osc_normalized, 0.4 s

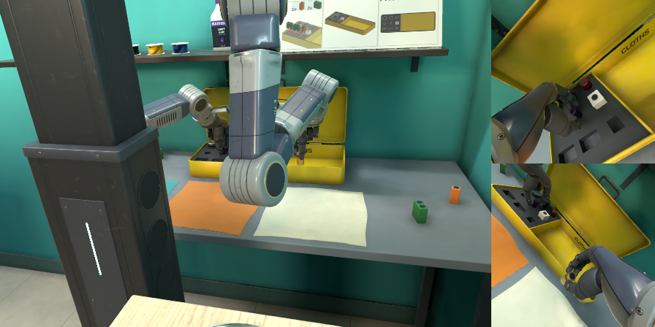R 366 -251 114, 6 2 -100, 94 33 7, 13, tips 15 31 124, 24 59 126, 6 59 125, -10 43 56, -22 42 51. L 486 18 71, 11 -1 -99, -99 7 -11, 24, tips 15 -27 125, 24 -67 126, 7 -66 125, -10 -40 66, -22 -39 59. Base. Camera -551 -370 480, 88 27 -39, 26 -96 -6

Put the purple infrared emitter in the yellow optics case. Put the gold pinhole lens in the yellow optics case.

[0.124, 0.160, -0.004, 0.000, -0.005, -0.040, 0.99, 0.000, 0.000, 0.000, 0.000, 0.000, 0.000, 0.000, 0.000, 0.000, 0.000, 0.000, 0.000, 0.000, 0.000, 0.000, 0.004, 0.023, 0.138, 0.000, 0.000, -0.007, 0.50, 0.000, 0.000, 0.000, 0.000, 0.000, 0.000, 0.000, 0.000, 0.000, 0.000, 0.000, 0.000, 0.000, 0.000, 0.000, 0.000, 0.000, 0.000]
